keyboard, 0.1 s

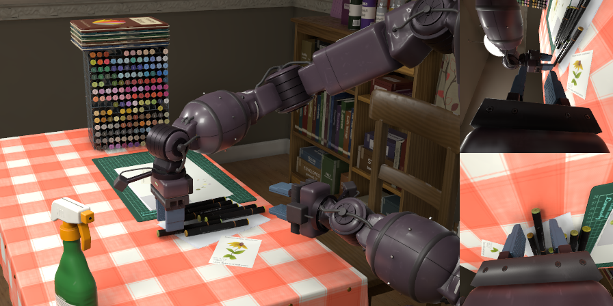R -122 584 1204, 0 100 0, -42 0 91, 45. L 101 491 1108, -70 7 71, 1 100 -8, 34. Camera 622, 0 34 94, 100 -1 0

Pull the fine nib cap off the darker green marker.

R> a1 f5 w1 x11
